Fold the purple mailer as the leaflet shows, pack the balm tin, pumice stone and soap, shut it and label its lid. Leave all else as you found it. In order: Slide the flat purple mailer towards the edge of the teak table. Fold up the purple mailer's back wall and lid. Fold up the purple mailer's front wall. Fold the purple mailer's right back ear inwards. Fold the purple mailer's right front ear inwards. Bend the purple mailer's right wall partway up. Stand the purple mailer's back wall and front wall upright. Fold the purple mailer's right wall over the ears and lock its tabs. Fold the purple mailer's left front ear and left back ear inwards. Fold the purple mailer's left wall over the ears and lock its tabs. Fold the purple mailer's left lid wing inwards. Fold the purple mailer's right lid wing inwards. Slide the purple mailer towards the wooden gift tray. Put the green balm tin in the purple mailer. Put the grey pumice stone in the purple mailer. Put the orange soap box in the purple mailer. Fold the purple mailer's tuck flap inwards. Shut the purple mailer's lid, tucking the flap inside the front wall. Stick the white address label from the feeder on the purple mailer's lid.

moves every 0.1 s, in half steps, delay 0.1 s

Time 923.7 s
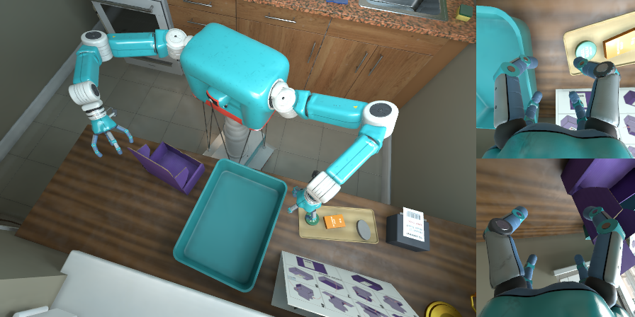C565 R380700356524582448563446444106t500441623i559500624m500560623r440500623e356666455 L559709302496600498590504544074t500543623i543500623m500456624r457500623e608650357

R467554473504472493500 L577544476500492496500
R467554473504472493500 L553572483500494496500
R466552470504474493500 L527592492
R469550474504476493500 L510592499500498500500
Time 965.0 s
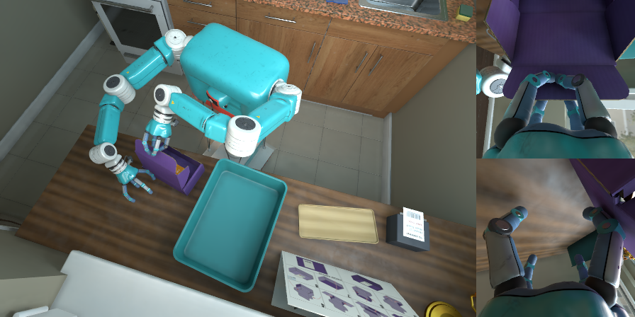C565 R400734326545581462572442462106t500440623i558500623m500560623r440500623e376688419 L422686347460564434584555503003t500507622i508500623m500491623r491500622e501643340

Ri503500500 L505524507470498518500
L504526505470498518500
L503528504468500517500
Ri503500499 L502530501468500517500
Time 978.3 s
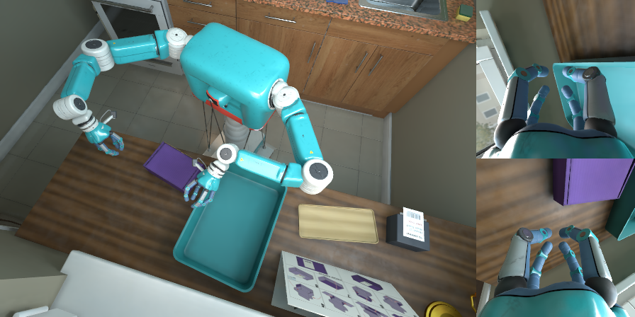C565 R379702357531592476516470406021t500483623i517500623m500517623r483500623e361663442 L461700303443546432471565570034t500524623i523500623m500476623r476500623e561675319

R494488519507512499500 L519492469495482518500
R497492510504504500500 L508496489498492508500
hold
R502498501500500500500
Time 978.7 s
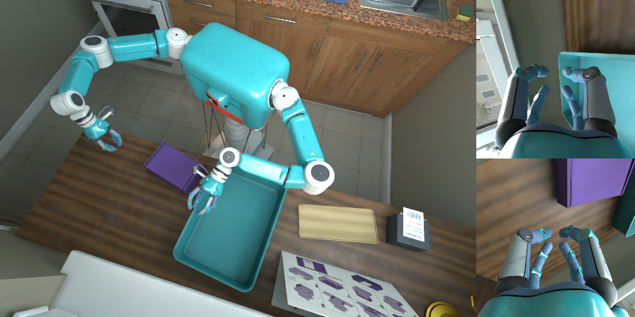C565 R378701359531593478511474404021t500483623i517500623m500517623r483500623e361662443 L463699298445540427460564565034t500524623i523500623m500476623r476500623e562677319

hold
L502496501
B494500505
B480500515
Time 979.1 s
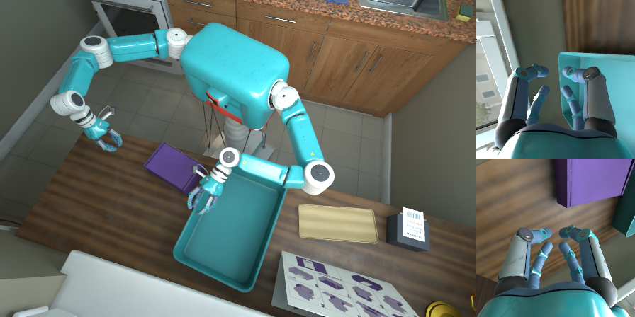C565 R378701359531593478511474404021t500483623i517500623m500517623r483500623e361662443 L463699298445540427460564565034t500524623i523500623m500476623r476500623e562677319

B465499529
B455499538
R504496502 L504496505 B450500542
R499500497 B453501543
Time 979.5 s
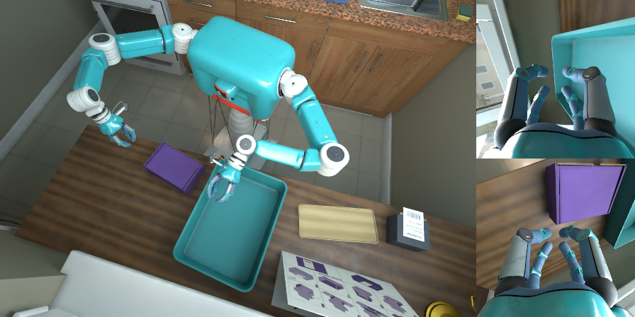C565 R393700365532593480518473405021t500483623i517500623m500517623r483500623e367662446 L482699311450540423455564562034t500524623i523500623m500476623r476500623e577677335

B463502539
B478504531
hold
hold
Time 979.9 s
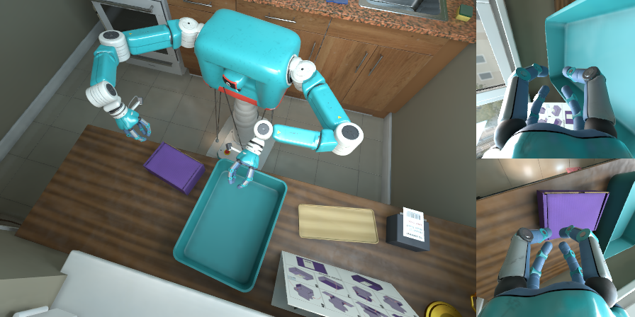C565 R406700369533593482524473407021t500483623i517500623m500517623r483500623e376662450 L498699321456540420451564559034t500524623i523500623m500476623r476500623e593677355

R497500501 L496498498
hold
hold
hold
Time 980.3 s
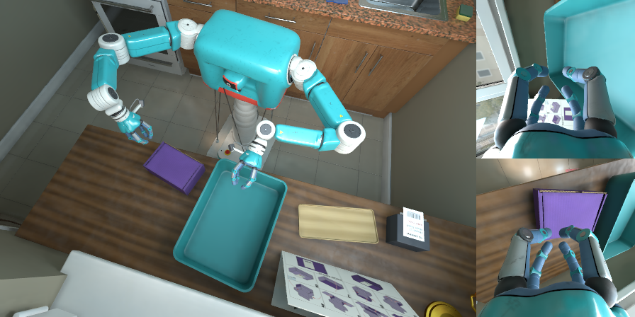C565 R407700368534593483526473407021t500483623i517500623m500517623r483500623e376662447 L500699321457540419450564558034t500524623i523500623m500476623r476500623e595677357

hold
hold
hold
L542500486500498500500 B500500500
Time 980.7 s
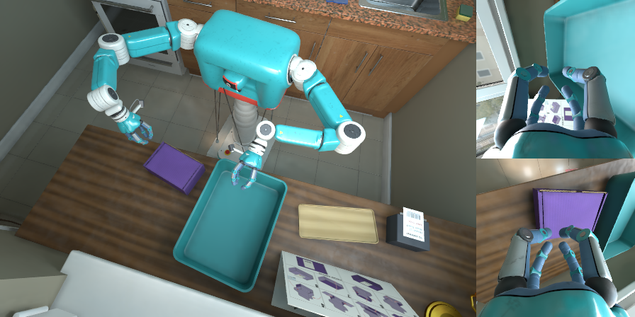C565 R407701367534593483526473407021t500483623i517500623m500517623r483500623e376662447 L500699321457540419450564558034t500524623i523500623m500476623r476500623e595677357

L583502473497494501500
L602502467497494501500
L600500468497494501500e583470552
L598502467497494501500e576466557
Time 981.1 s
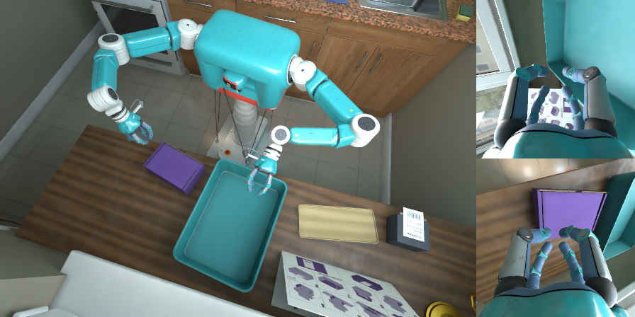C565 R407701367534593483526473407021t500483623i517500623m500517623r483500623e376662447 L517700315460539417448565556034t500524623i523500623m500476623r476500623e608675363

L599502465497494501500e568464560
L599502465500494500500
L599502465500494500500
L600502468497494501500
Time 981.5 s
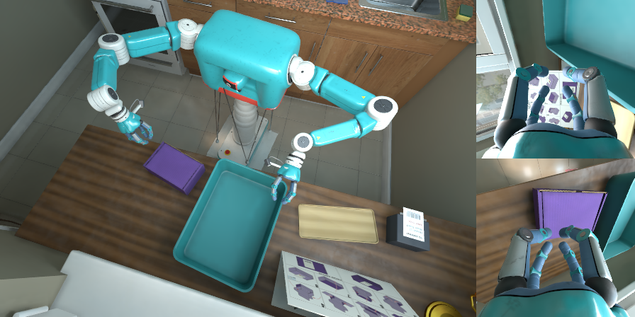C565 R407701367534593483526473407021t500483623i517500623m500517623r483500623e376662447 L541701306464538415445565552034t500524623i523500623m500476623r476500623e625666379

L600502468497494501500
L600502471497494501500
L600502475497494501500
L604502482
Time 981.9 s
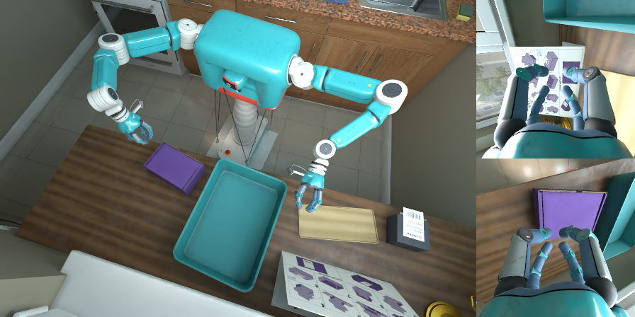C565 R407701367534593483526473407021t500483623i517500623m500517623r483500623e376662447 L562702299468536412442566548034t500524623i523500623m500476623r476500623e632658391

L605502487497496501500
L604502493497494501500
L599500498
L576500503
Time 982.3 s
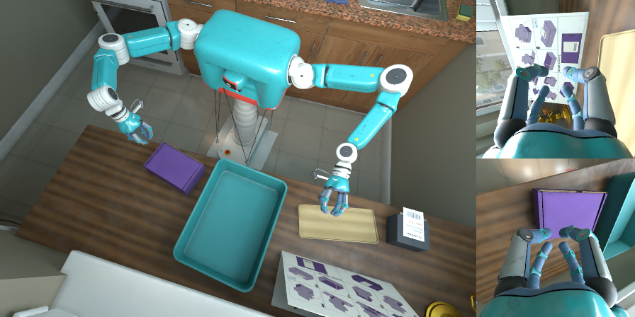C565 R407701367534593483526473407021t500483623i517500623m500517623r483500623e376662447 L585703297470534411441566546034t500524623i523500623m500476623r476500623e634651400

L552498506500498500500
L540498506
L538498505499498502500
L536500506
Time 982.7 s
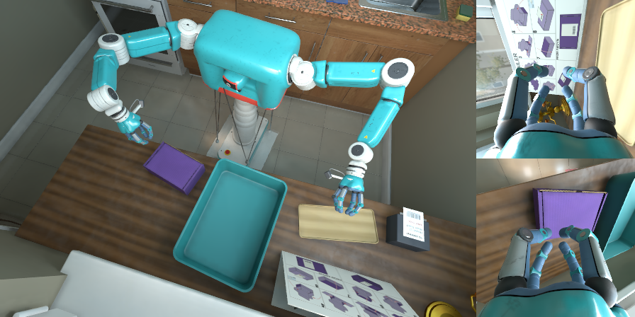C565 R407701367534593483526473407021t500483623i517500623m500517623r483500623e376662447 L595703298471534411440566545034t500524623i523500623m500476623r476500623e636652405

L544500508498498499500
L559500514
L570500518
L582502522499500502500
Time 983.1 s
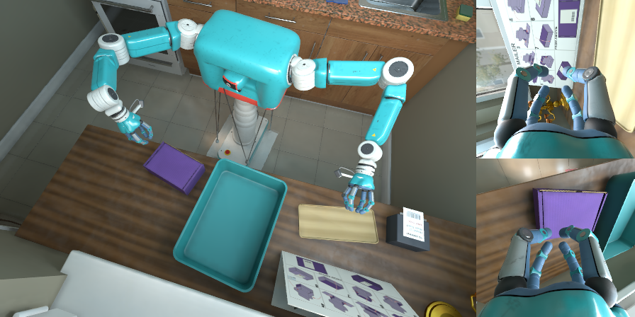C565 R407701367534593483526473407021t500483623i517500623m500517623r483500623e376662447 L607703300472534410440567544034t500524623i523500623m500476623r476500623e640658413

L593502526499498502500
L598504529e514548553
L600502530e508534543
L601500528497500501500e505524532
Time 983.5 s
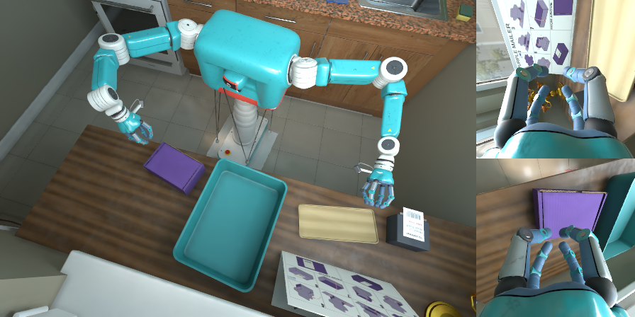C565 R407701367534593483526473407021t500483623i517500623m500517623r483500623e376662447 L625705305472533410439566543034t500524623i523500623m500476623r476500623e643666422

L603500529497498501500e503512524
L603500529497498501500e502512513
L604500527e501514507
L602500526498498499500
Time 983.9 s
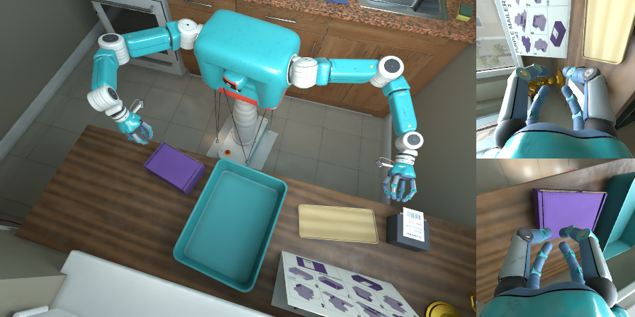C565 R407701367534593483526473407021t500483623i517500623m500517623r483500623e376662447 L647705311473531409438567542034t500524623i523500623m500476623r476500623e644670428

L601502528498498499500
L601502528497498501500
L601504528
L575502521
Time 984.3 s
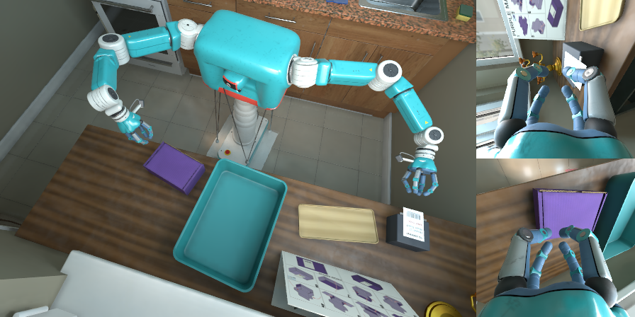C565 R407701367534593483526473407021t500483623i517500623m500517623r483500623e376662447 L671707318474530408437567540034t500524623i523500623m500476623r476500623e644675424

L534498509
hold
hold
L502498501
hold
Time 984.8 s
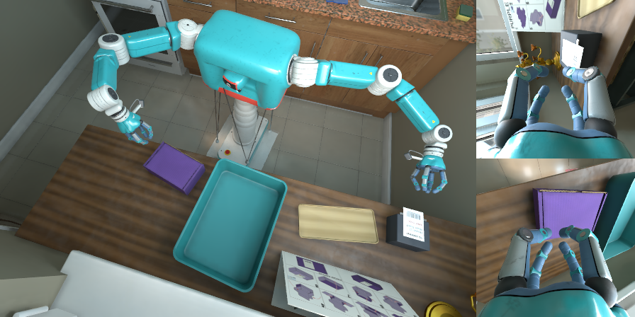C565 R407701367534593483526473407021t500483623i517500623m500517623r483500623e376662447 L676707319474530408437567540034t500524623i523500623m500476623r476500623e644675422

hold
L500496500
R502496501e500504500 Le499506502
Re500508500
